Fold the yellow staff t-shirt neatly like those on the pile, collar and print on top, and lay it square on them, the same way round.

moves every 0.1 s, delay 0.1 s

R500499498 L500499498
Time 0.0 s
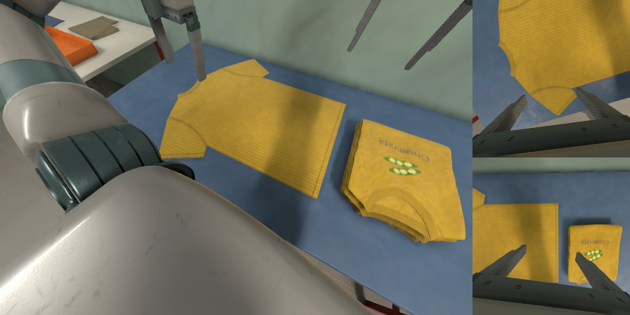C559 R592556360500600500578500437128e608503277 L462567366499600500578501437128e384528351 E539559

R500497498 L500497498
R500494498e498497503 L500494498e501494501
R500488498e498491503 L500488499e501488501
R500481498e498484502 L500481499e501481501
R500475498e498479503 L500475498e501476501
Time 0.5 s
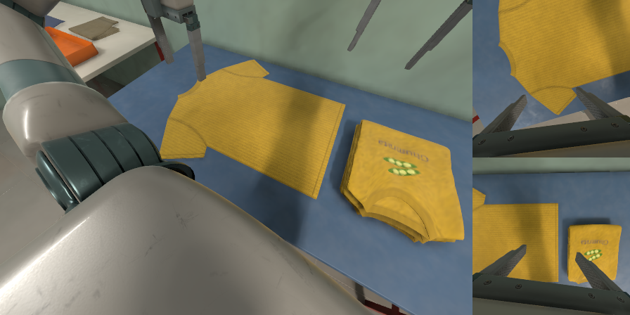C559 R592556360500600500578500437128e607503277 L462567366499600500578501437128e384528350 E539559

R500469498e497474503 L500469498e501471501
R500465499e496471503 L500465498e502468501
R500466499e496470503 L500465499e502468501
R500466498e496470503 L500466499e501468501
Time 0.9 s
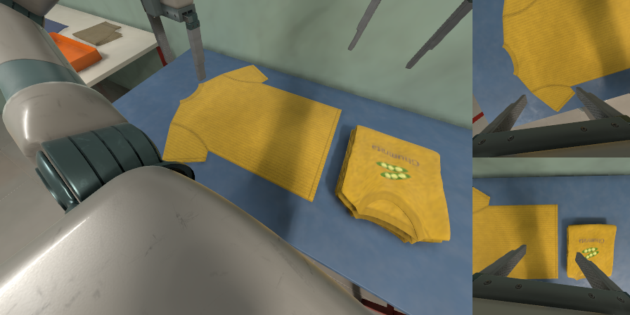C559 R592555360500600500578500437128e607502277 L462567366499600500578501437128e384528351 E539559

R500469498e497472502 L500469499e501469501
R500469498e498473502 L500469498e501470500
R500470498e498473503 L501470498e501470501
R500470498e498472503 L501469498e501470501
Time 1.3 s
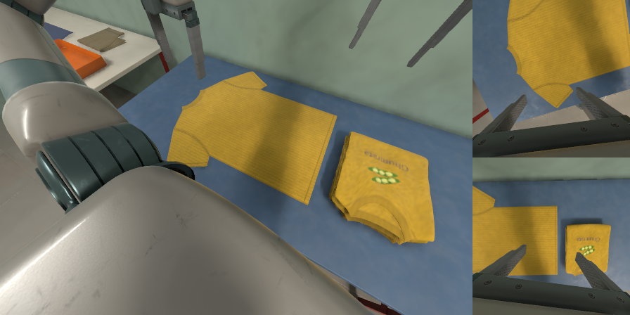C559 R592554360500600500578500437128e607502277 L462566366499600500578501437128e384528350 E539559

R500470498e498472503 L500469498e501470501
R500470498e498472502 L500469498e501470500
R500470498e498473503 L500470499e501470500
R500470498e498473503 L500470499e501470500
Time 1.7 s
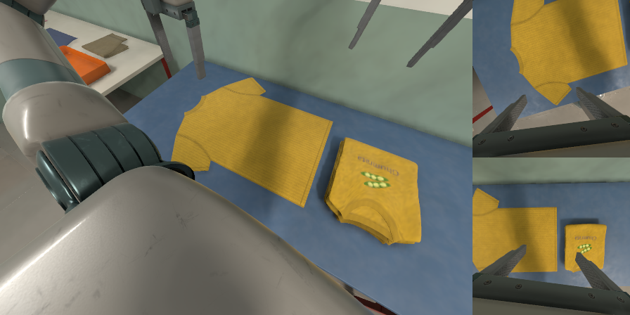C559 R592554360500600500578500437128e607502277 L462566366499600500578501437128e384528350 E539559

R500469498e498473503 L500469499e501470501
R501469498e498472503 L500469498e501470501
R501469498e498472503 L500470498e501470501
R500470498e498472502 L500470498e501470500
